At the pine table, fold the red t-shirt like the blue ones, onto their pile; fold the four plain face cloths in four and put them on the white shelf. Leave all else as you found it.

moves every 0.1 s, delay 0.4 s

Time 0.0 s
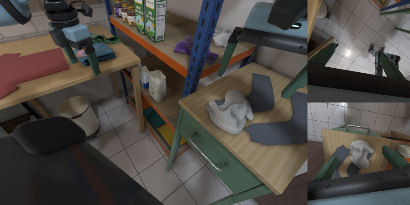C547 R554548304499600500418499557110e593506239 L447565345500600499583499444110e382525306 E534547

hold
E510496
E534486
E567473
E598460
E619451
E623449
E610455
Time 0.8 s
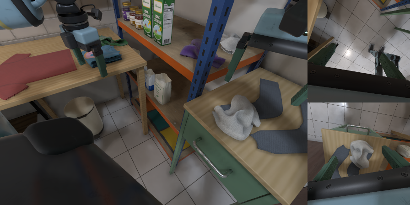C545 R560549300499600500423499563110e593507232 L456565349500600499578499438110e388525315 E539545

E581467
hold
hold
hold
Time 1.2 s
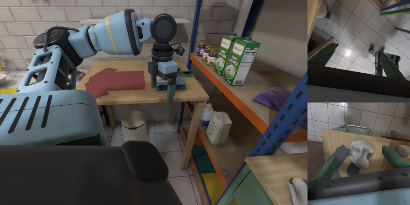C534 R587554264500600500462499592110e584512187 L519570356500600499539499408110e443530358 E567534

hold
hold
hold
hold
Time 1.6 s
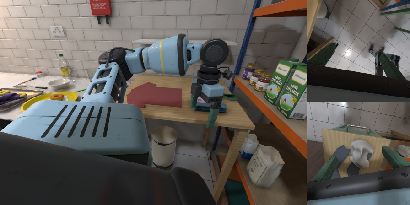C529 R593556245500600500482499598110e573514171 L546572349500600499519499402110e472532367 E579529

E496500
E477499
E446497
E412496
E383494
E365494
E359493
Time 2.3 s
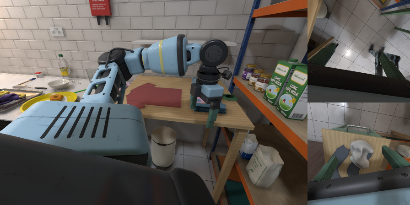C529 R592556246500600500480499598110e574514172 L543572350500600499521499402110e469532366 E578529

E369494
E391495
E423496
hold
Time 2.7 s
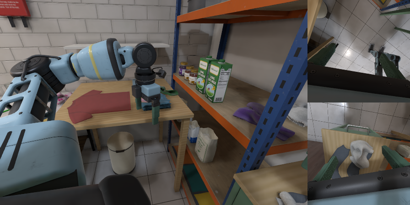C527 R575556283499600500440499580110e591514208 L487572355500600499561499420110e413532338 E553527

hold
hold
hold
hold
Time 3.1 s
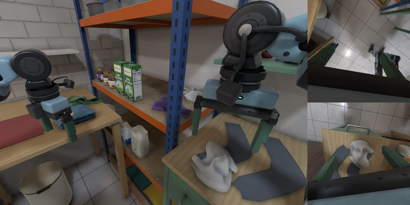C526 R542557309499600500410499544110e590515250 L431573334500600500590499456110e372533286 E526526

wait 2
E495500
E477501
E448502
E415503
E386504
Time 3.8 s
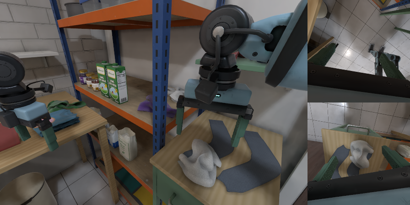C526 R534557313499600500406499535110e587515259 L420573326501600500594499466110e367533272 E520526

E364505
E350506
E347506
E354505
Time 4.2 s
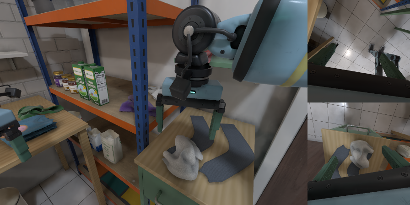C526 R518557317499600500402499518110e580515273 L404573309501600500599499483110e361533247 E510526

E370505
E396504
E429503
hold
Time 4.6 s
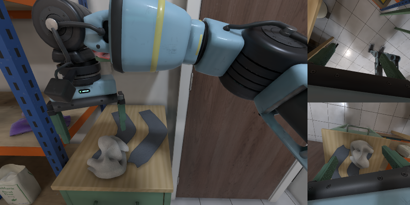C528 R463556309500600500409499458110e539514309 L374572237501600500590499543110e376532161 E474527

hold
hold
hold
hold
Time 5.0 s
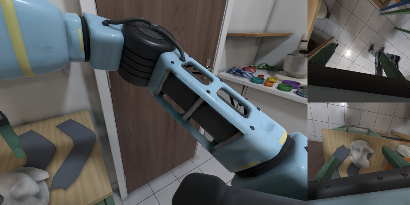C529 R431556283500600499438499422110e499514317 L384572178501600500561499579110e419532111 E448528

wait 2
R506500509500500500495
R513501519500500500488
R516501526
R517501527500500500493
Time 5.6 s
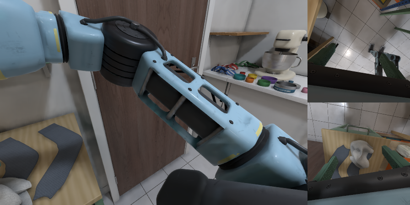C529 R426556276500600499445499416110e491514316 L388572168501600500554499584110e430532104 E443529

R518501529
R520501531500500500492e524502523
R522501533e527502523
R523500535500500500491e527504522
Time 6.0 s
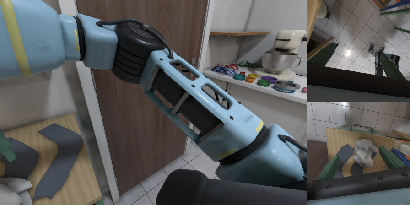C529 R431556283500600499445499416098e496514322 L388572168501600500554499584110e430532104 E443529

R523501536e528506521
R522501535500500499493e528506519
R522501534e527506517
R521501532500500500493e526506515
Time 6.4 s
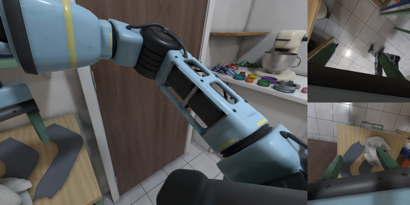C529 R440556296499600499445499416083e506516333 L388572168501600501554499584110e430532104 E443529

R519501530
R517501528500500500495
R515501525
R514501521
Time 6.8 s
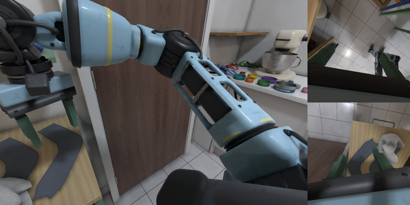C529 R449557311500600499445499416067e519518341 L388572168500600501554499584110e430532104 E443529

R509500512
R503500504
hold
hold
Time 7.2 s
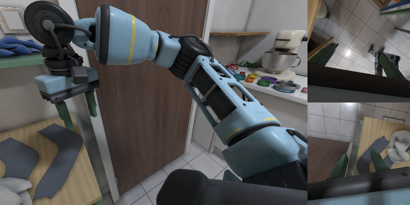C529 R457557324499600499445499416055e529522347 L388572168501600500554499584110e430532104 E443529

hold
hold
E507498
E529495
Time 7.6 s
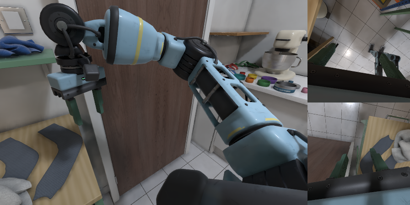C529 R460558327500600499445499416055e531523348 L388572168501600500554499584110e430532104 E443529

E561491
E594486
E620482
E635480
E636480
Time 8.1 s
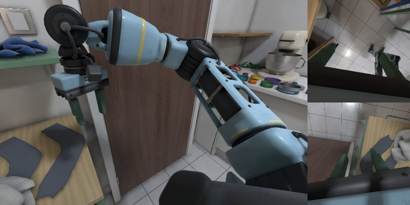C528 R463558328500600499442499418055e535523347 L386572172501600500557499582110e425532107 E445528

E623482
E597486
E561491
hold
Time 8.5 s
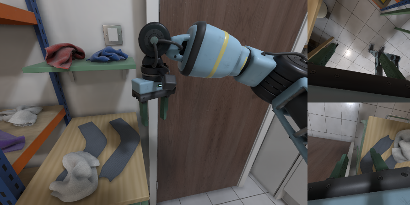C524 R512559336499600499412499453055e585524320 L374574230501600500588499548110e380534154 E471524

hold
hold
hold
hold
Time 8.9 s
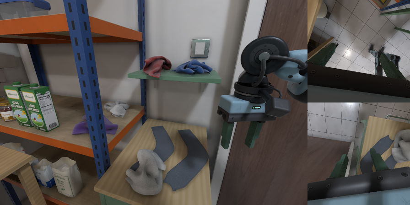C521 R560561320499600500400499497055e618526273 L389575287501600500600499504110e360535217 E498521

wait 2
B500502504
B500506512
B500511523
B499516533
B499520543
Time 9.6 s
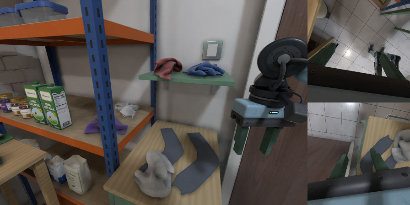C520 R563561318499600500400499501055e620526269 L391575291501600500600499500110e360535222 E500520

B498524552
B498528560
B498531565
B497533571
